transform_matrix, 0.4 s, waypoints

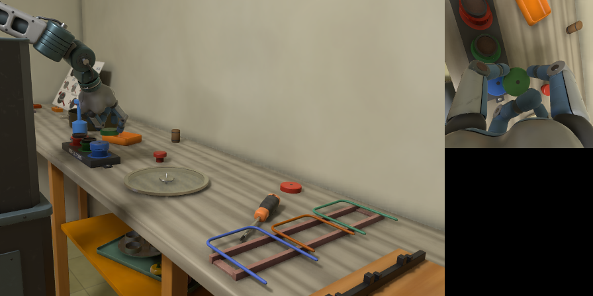R 236 -418 112, 33 -44 -84, -80 -60 0, 52, tips 0 -37 159, 33 0 157, 0 34 158, 24 0 98. Base. Camera -947 62 370, 76 -60 -24, -61 -79 4
matrix: 0.504 -0.800 0.326 0.236 -0.668 -0.600 -0.440 -0.418 0.548 0.004 -0.837 0.112; gripper: 0.052; thumb: 0.000 -0.037 0.159; index: 0.033 0.000 0.157; middle: 0.000 0.034 0.158; ring: 0.024 0.000 0.098
base: 0.000 0.000 0.000

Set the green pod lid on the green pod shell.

matrix: 0.619 -0.672 0.407 0.318 -0.563 -0.741 -0.366 -0.385 0.548 -0.003 -0.837 0.101; gripper: 0.037; thumb: 0.000 -0.033 0.158; index: 0.033 0.000 0.158; middle: 0.000 0.028 0.156; ring: 0.023 0.000 0.098
